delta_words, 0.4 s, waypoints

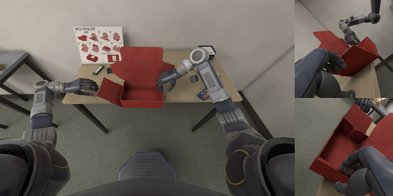R 103 465 383, -2 100 -4, -100 -1 6, 24, tips 15 27 125, 21 67 126, 4 66 125, -13 66 121, -27 69 109. L -324 492 386, 69 70 19, -71 71 -1, 51, tips 15 -14 124, 21 -80 125, 4 -80 125, -13 -81 122, -28 -83 109. Base. Head 0 55. Camera 1319, 0 82 57, 100 0 0

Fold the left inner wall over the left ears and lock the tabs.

R down 12 away 1 tipnear 1 tipright 1 open 11t500500500i500500500m499522506l500500500 L right 21 down 7 away 1 tipaway 0 open 1t500500500i500500500m500500500r500500500l500500500 B500500500
